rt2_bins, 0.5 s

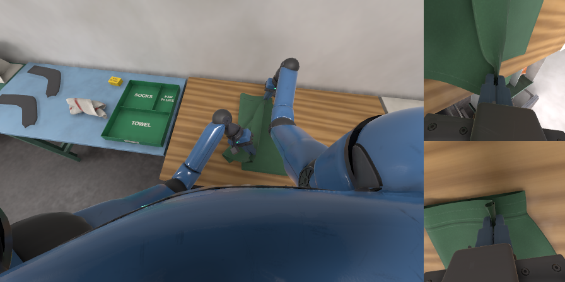R 626 -452 209, 13 10 -99, -34 -93 -13, 6. L 298 -240 264, -43 -56 -71, -24 -68 69, 5. Base. Camera 91 -13 894, 42 -9 -90, -20 -98 0

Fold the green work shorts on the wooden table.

0 126 124 122 135 125 128 240 128 128 128 128 128 128 255 128 128 128
